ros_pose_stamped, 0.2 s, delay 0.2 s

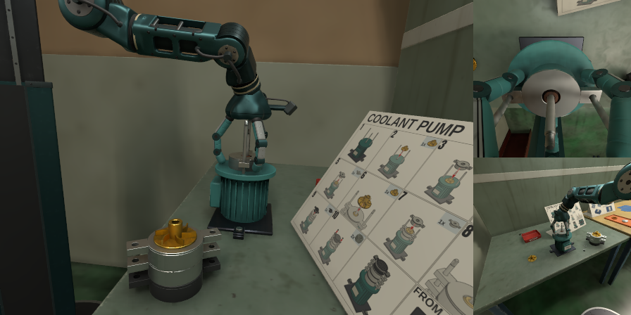R 414 373 143, 0 0 -100, 14 -99 0, 90, tips 0 -53 152, 46 27 152, -46 27 153. Base. Camera 811 -70 287, -67 70 -23, 71 70 5
pose: {position: {x: 0.4143, y: 0.3727, z: 0.1428}, orientation: {x: -0.998, y: -0.069, z: 0.000, w: 0.000}}
gripper: {position: 0.0898}
thumb: {thumb_x: 0.0000, thumb_y: -0.0531, thumb_z: 0.1524}
index: {index_x: 0.0461, index_y: 0.0266, index_z: 0.1522}
middle: {middle_x: -0.0462, middle_y: 0.0267, middle_z: 0.1525}
base: {forward: 0.0000, left: 0.0000, turn_left: 0.000}

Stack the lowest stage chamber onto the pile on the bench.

pose: {position: {x: 0.4141, y: 0.3727, z: 0.1428}, orientation: {x: -0.998, y: -0.069, z: 0.000, w: 0.001}}
gripper: {position: 0.0796}
thumb: {thumb_x: 0.0000, thumb_y: -0.0481, thumb_z: 0.1524}
index: {index_x: 0.0411, index_y: 0.0236, index_z: 0.1522}
middle: {middle_x: -0.0422, middle_y: 0.0247, middle_z: 0.1525}
base: {forward: -0.0001, left: 0.0000, turn_left: 0.000}
